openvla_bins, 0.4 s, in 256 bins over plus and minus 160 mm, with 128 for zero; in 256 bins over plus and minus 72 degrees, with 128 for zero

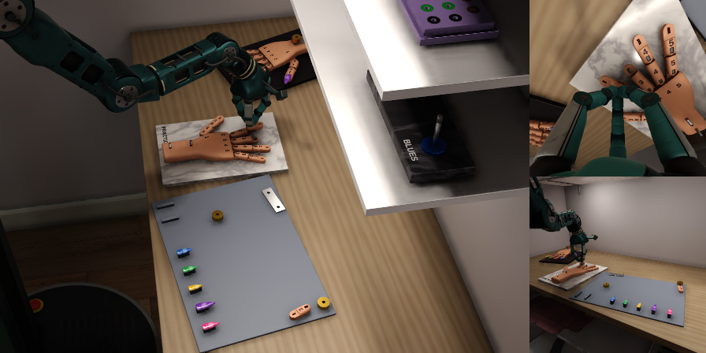R -35 -141 1986, -1 70 72, -91 29 -29, 0, tips 0 -8 153, 7 4 154, -8 4 153. Base. Camera 1389, 0 -70 -72

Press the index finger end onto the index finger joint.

128 133 133 128 128 128 0 128 129 127 124 126 126 131 127 126 128 128 128
